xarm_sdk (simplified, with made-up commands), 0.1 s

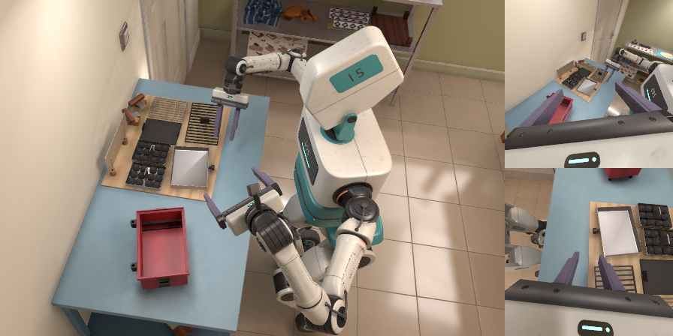R 358 -279 86, 20 49 -85, 93 -38 0, 48. L 408 190 444, 20 -85 -49, -91 -35 23, 128. Base. Camera 547 858 1434, -16 -58 -80, -98 16 8
right.set_servo_cartesian([357.8, -278.9, 85.8, -179.9, -31.8, 67.8])
right.set_gripper_position(319)
left.set_servo_cartesian([408.1, 189.8, 443.9, 154.8, -57.2, -47.4])
left.set_gripper_position(850)
base.move(0.0, 0.0, 0.0)

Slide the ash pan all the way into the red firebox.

right.set_servo_cartesian([357.9, -278.9, 86.0, -180.1, -31.9, 67.8])
left.set_servo_cartesian([408.1, 189.7, 443.9, 154.7, -57.1, -47.5])
base.move(0.0, 0.0, 5.6)
